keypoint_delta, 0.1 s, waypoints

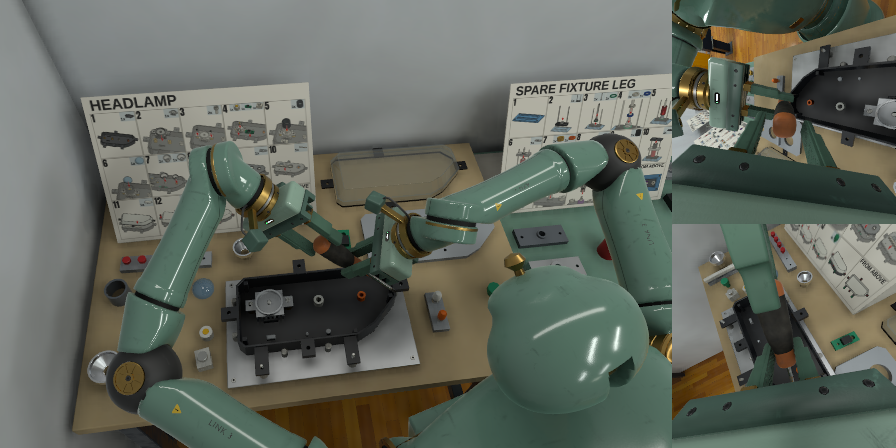R 55 739 435, -64 76 9, 14 -1 99, 26. L 4 688 443, 71 69 -11, -69 72 9, 50. Base. Camera 902, 3 82 57, 100 -4 0

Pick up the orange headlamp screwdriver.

R500500500504499526497500474 L523522496500500501499500500 B500500500
